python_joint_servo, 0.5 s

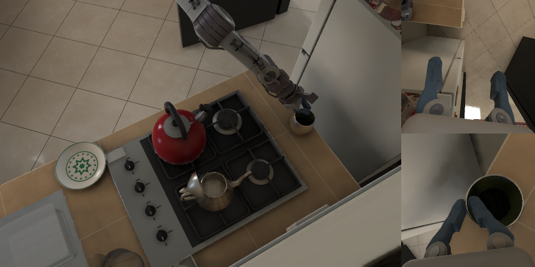R joints 93 25 37 69 4 5 132, 578 -194 58, 64 26 -72, 27 -96 -10, 2. L joints 152 1 69 81 71 -68 49, 317 -1 430, -5 -13 -99, -82 57 -3, 72. Torso joints 706. Base. Camera 614 -814 993, -27 33 -90, 81 58 -2
right.servo_j([1.617, 0.441, 0.647, 1.212, 0.062, 0.094, 2.309])
right.gripper.move(0.002)
left.servo_j([2.658, 0.016, 1.197, 1.419, 1.242, -1.193, 0.860])
left.gripper.move(0.072)
torso.move(0.706)
base.move(0.000, 0.000, 0.000)

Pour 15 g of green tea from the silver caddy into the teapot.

right.servo_j([1.751, 0.484, 0.656, 1.330, 0.140, 0.090, 2.324])
right.gripper.move(0.000)
